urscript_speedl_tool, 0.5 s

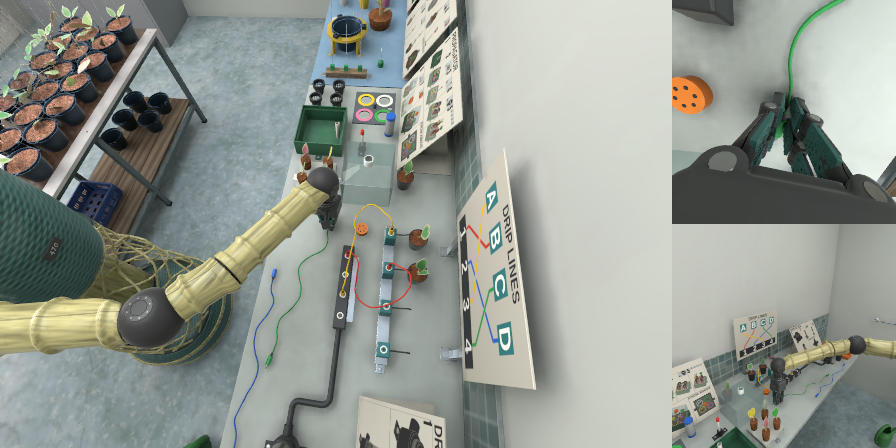R -76 894 439, -1 100 0, -95 -1 30, 11. Base. Camera 913, -6 90 43, 100 6 0

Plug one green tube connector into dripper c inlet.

speedl(in_tool([0.073, -0.010, -0.141, 0.00, 0.09, -0.19]), a=5)
rq_move(254)
set_base([0.000, 0.000, 0.000])
